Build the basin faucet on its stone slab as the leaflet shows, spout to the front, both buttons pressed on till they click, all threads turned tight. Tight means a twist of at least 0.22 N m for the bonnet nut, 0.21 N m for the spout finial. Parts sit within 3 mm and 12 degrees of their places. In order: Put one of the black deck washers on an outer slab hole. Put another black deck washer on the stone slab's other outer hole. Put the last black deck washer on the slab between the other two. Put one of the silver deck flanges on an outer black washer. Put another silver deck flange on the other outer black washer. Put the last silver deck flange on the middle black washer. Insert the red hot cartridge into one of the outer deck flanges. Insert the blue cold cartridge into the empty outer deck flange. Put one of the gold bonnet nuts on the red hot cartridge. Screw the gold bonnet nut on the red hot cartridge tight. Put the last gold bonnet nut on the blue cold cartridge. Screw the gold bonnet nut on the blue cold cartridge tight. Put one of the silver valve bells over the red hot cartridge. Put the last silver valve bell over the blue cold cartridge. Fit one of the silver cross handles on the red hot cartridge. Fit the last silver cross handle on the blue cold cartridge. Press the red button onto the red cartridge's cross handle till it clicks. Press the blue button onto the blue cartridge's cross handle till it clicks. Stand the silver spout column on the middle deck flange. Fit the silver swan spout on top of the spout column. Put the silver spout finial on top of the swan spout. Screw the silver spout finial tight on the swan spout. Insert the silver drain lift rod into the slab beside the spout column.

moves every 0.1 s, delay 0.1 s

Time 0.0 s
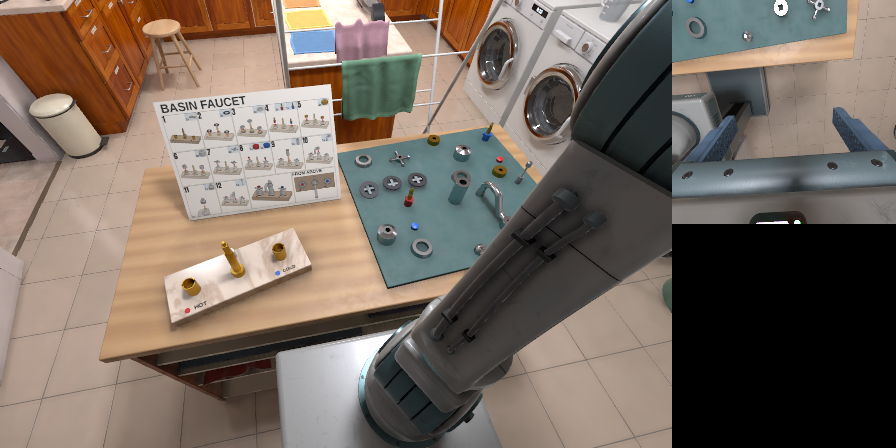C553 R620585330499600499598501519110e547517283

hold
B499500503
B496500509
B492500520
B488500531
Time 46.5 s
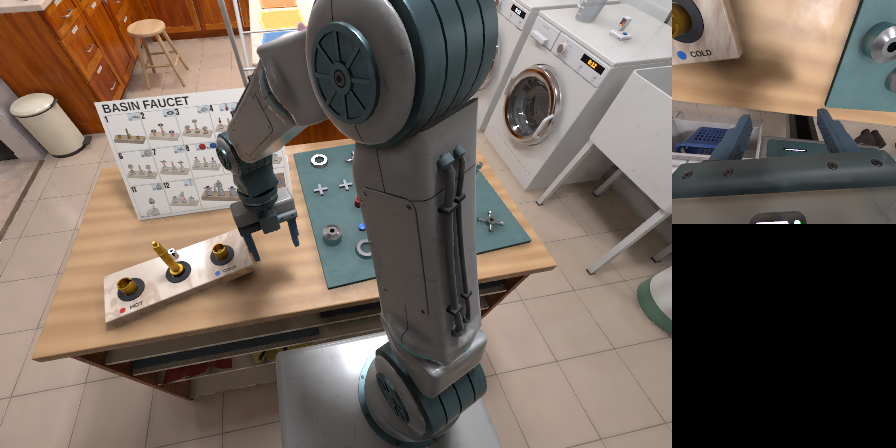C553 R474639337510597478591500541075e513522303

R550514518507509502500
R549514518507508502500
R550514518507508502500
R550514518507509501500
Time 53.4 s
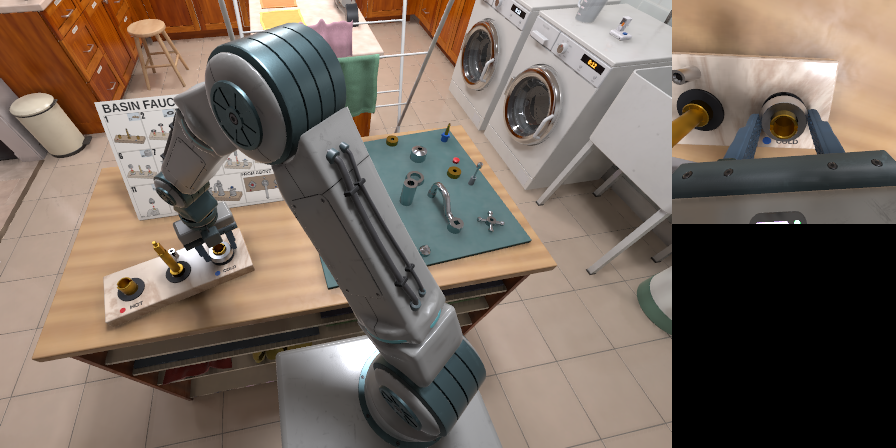C553 R434657346500600500584500555054e489537314

R500505500
hold
hold
hold
R500500500500500500514
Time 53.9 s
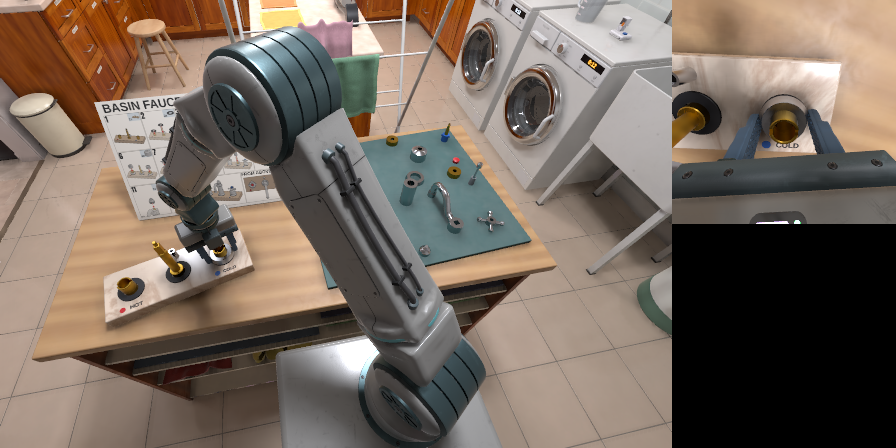C553 R434659346500600500584500555054e488538315

hold
hold
hold
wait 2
R501488500
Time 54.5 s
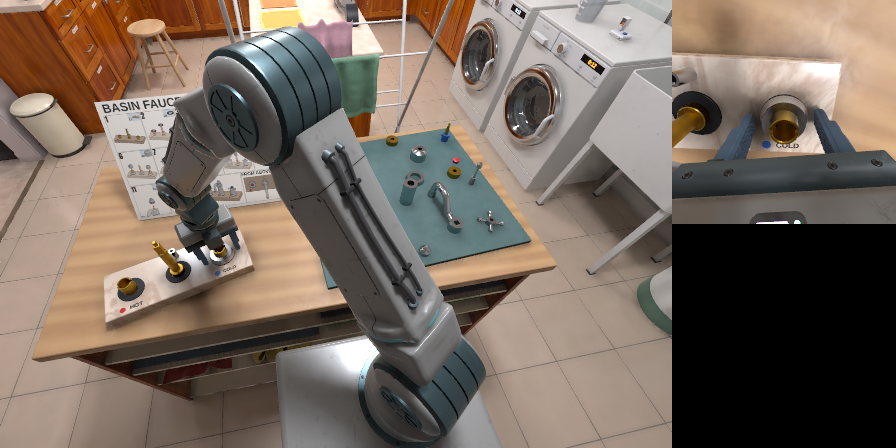C553 R434659346500600500584500555068e488538315

R502475501
R508465508500502500500
R517466518500504500500
R527479530500506500500
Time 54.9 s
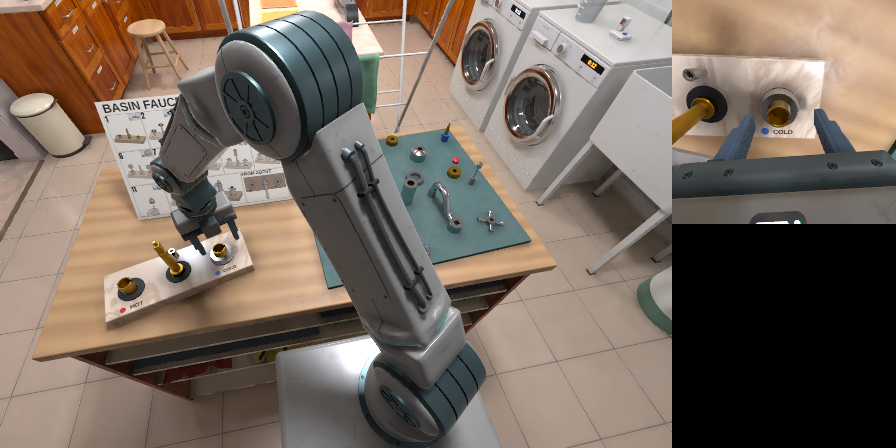C553 R437648348500600500585500553068e493534313

R534494537500507500507
R537503540500508500500
R537504541500508499500
R537503541500508499500
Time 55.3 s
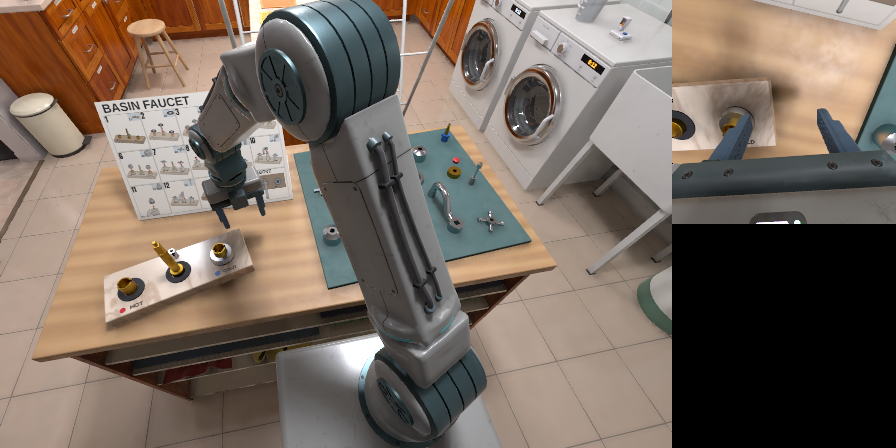C553 R451646364500600500590500544075e500532315

R537503541500508500500
R539503539500508500500
R540503538500508500500
R541503537500508500500
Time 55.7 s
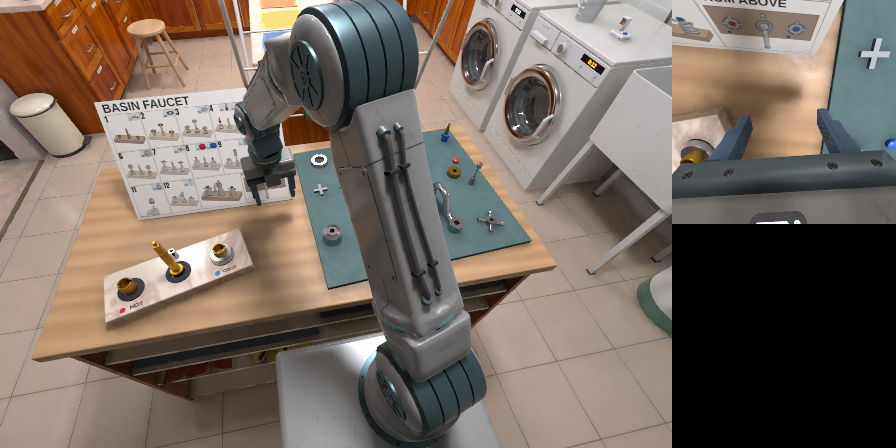C553 R466647381500600499594500533075e506534323

R543504535500508500500
R545503531500508500500
R547503528501509500500
R548503526501509500500
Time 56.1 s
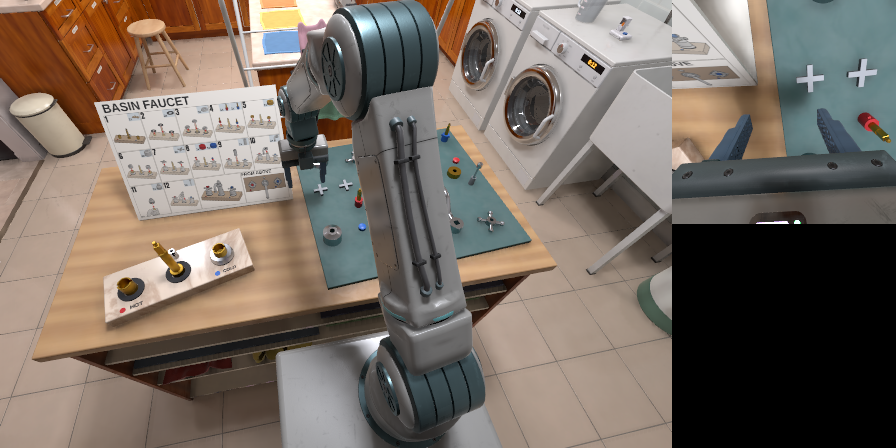C553 R485648395500600499598501521075e512537330

R549503523500508500500
R551503520500508500500
R552504517500508500500
R553503513500508499500
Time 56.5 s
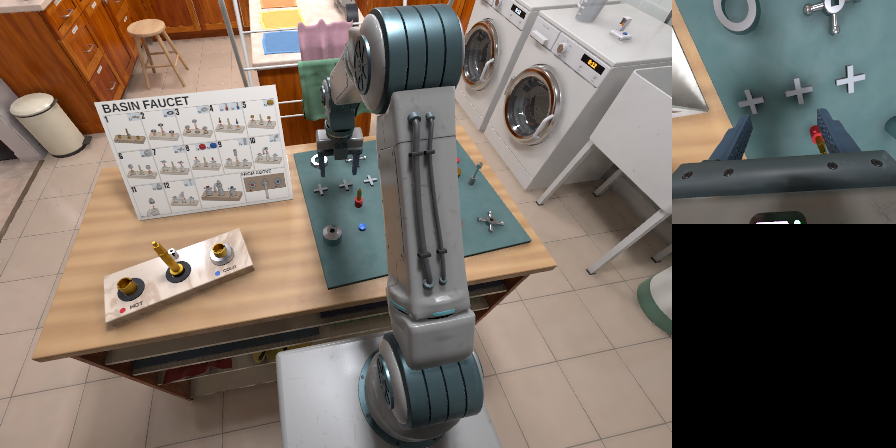C553 R506650405499600499600501509075e520539334

R554503511500508499500
R554503510500508500500
R554503509500508500500
R555503509500508500500
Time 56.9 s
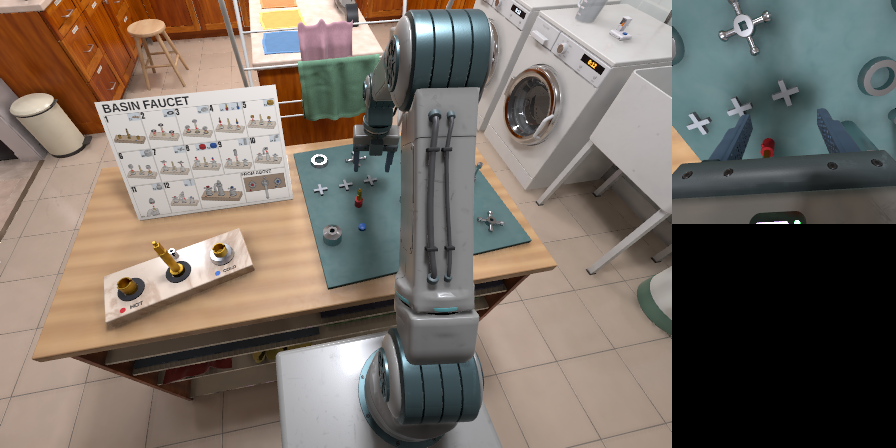C553 R529651409499600499600500497075e530541338

R554503509500508500500
R553503509500508500500
R550504508500508500500
R537509505501506499500
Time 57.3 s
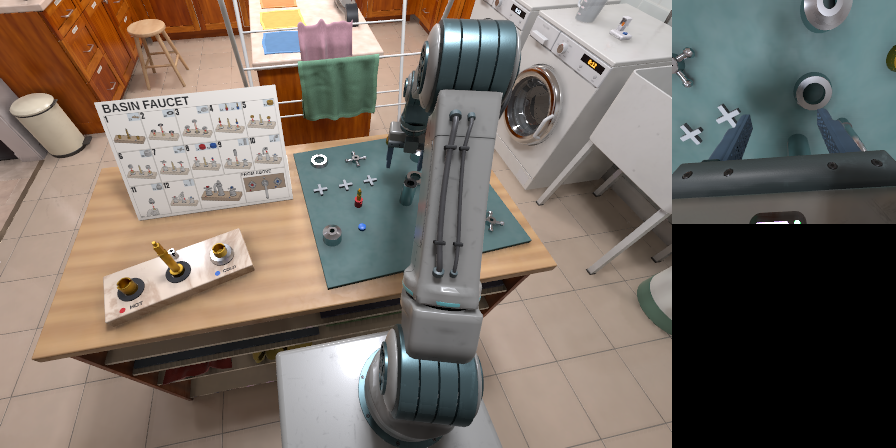C553 R552652413499600499599501485075e539544341

R522514503501503499500
R508511502
hold
R499500500500500500500
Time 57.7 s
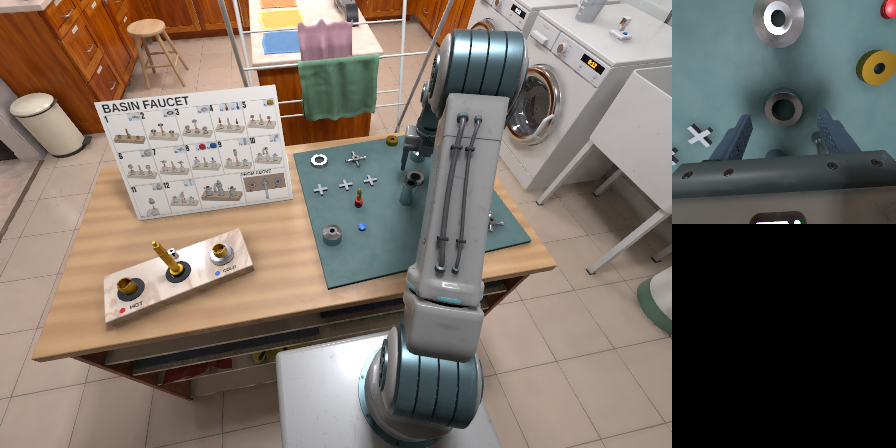C553 R560657414500600500598500481075e544548344

hold
R500501500
R500509500
R500517499
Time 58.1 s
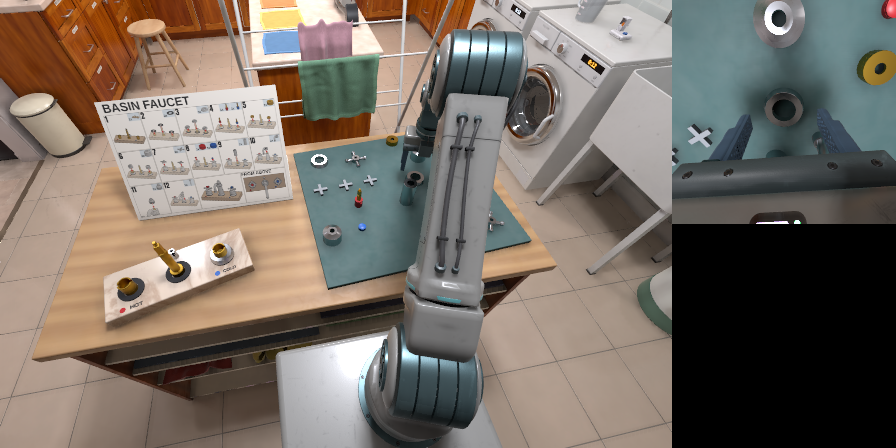C553 R560657415500600500598500481075e544548344

R499520499
R500517500500500500489
R500510500
R500505500
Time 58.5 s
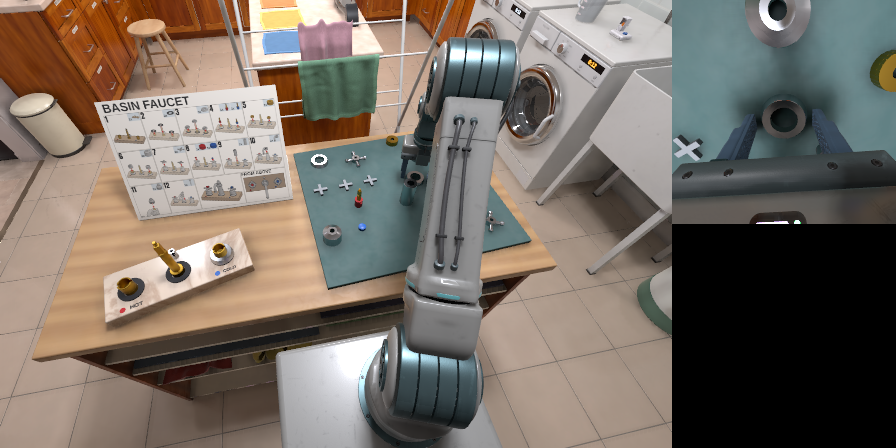C553 R560665414500600499598500481064e545552347

hold
hold
R500499500500500500460
R500499500500500500460
